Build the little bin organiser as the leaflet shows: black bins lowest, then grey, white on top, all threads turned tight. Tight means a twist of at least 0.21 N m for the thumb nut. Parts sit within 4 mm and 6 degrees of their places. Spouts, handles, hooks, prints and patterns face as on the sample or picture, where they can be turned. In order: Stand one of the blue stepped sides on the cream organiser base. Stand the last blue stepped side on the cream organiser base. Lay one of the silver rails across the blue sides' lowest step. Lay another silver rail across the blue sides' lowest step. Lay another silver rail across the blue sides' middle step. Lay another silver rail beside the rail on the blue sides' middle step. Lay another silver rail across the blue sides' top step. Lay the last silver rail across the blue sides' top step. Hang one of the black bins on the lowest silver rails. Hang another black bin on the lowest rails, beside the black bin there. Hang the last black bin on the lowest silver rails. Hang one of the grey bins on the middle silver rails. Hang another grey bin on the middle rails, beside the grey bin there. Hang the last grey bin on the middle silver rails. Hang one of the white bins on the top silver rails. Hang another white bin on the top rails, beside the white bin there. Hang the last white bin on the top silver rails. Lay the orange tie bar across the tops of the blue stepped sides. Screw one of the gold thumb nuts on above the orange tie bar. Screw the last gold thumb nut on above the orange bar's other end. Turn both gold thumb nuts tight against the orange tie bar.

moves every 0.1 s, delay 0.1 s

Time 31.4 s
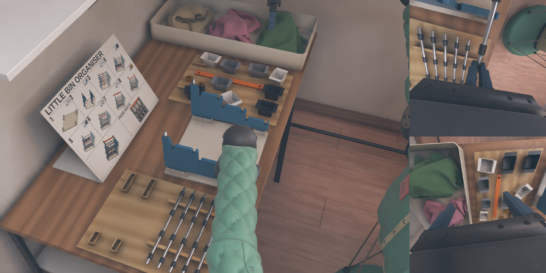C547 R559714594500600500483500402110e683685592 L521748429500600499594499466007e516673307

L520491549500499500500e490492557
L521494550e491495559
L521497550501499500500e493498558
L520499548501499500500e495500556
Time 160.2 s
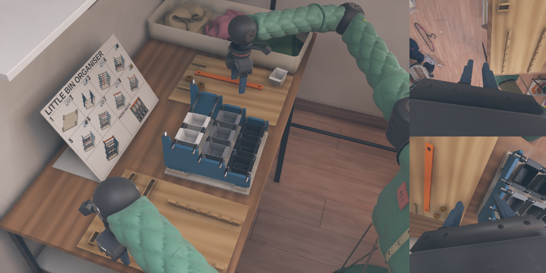C547 R530739535499600500535500406068e641713596 L456722363500600500560501580022e546660272

R538509542500481500500e554500500
R540510542500481500500e555501497
R539511541500481500500e552502495
R538512541501481500500
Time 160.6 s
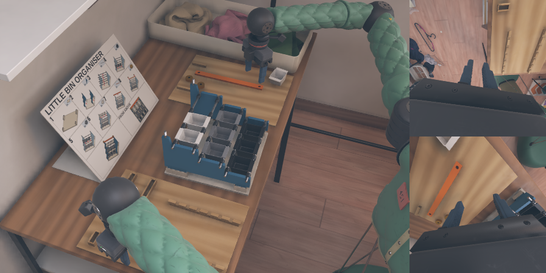C547 R546744553499600500559500419068e666713594 L456722363500600500560501580022e546660272

R538514540501482500500
R537515540500482500500
R535516538500483500500
R530518532501485500500
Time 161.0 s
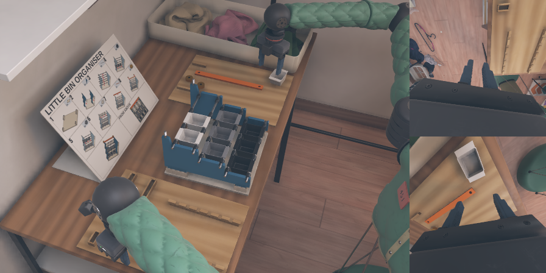C547 R561750570499600499578500438068e688711590 L456722363500600500560501580022e546660272

R522519523501489500500e520502493
R514518514500493500500
R506515505
R502512501
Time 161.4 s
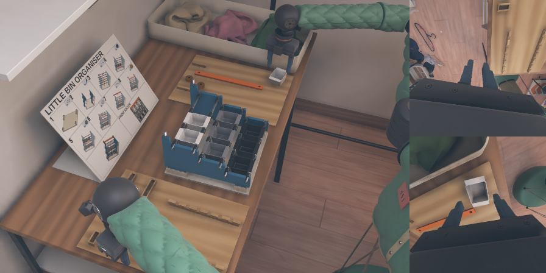C547 R569759579499600499586500449068e695712587 L456722363500600500560501580022e545660272

R501506499
hold
hold
hold
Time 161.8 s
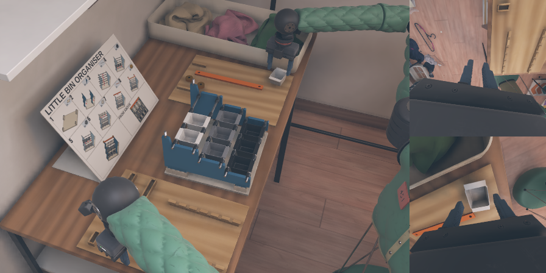C547 R569762579499600500586500449068e696711587 L456722363500600500560501580022e545660272

R502508499501500499500
R503517499501501499500
R502519499
R501514499
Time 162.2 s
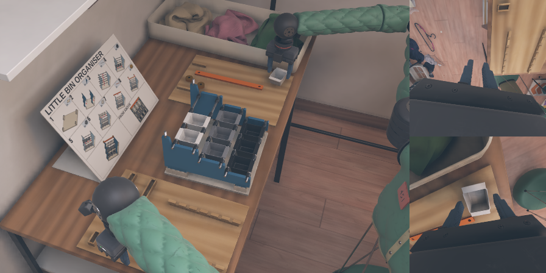C547 R569768579500600500586500448068e696710587 L456722363500600499560501580022e545660272

R501507499
hold
hold
R501498499500500500480
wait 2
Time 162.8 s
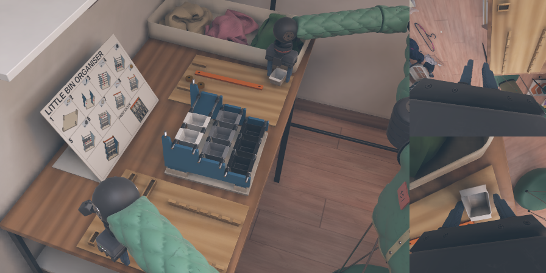C547 R570770579500600500586500448068e696710587 L456722363500600500560501580022e546660272

hold
hold
hold
R501498500500500500496
hold
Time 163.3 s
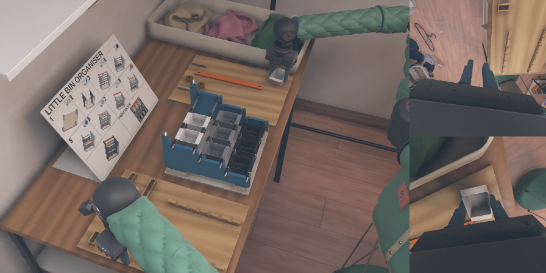C547 R570770579501600500586500448051e696710587 L456722363500600499560501580022e545660272

hold
hold
R500489498e496503502
R498479496500501501500e493505503 Le496503505
R490471487500506500500e483506507
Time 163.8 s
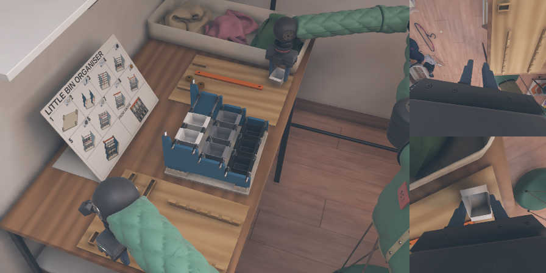C547 R569768579500600500586500448051e695712587 L456722363500600500560501580022e546661272

R479466478500512500500
R471470471500516499500
R467471467500517500500
R467474466500518500500
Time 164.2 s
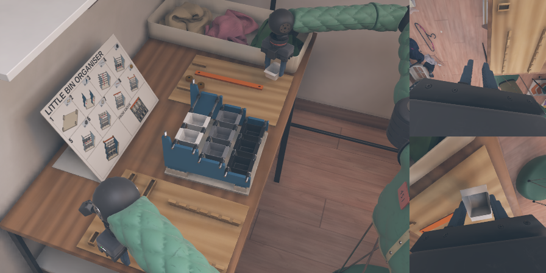C547 R560755570501600500575500434051e681712591 L456722363500600499560501580022e545660272

R466475465500519500500
R466477465500519500500
R466478465500519500500
R467479466500518500500
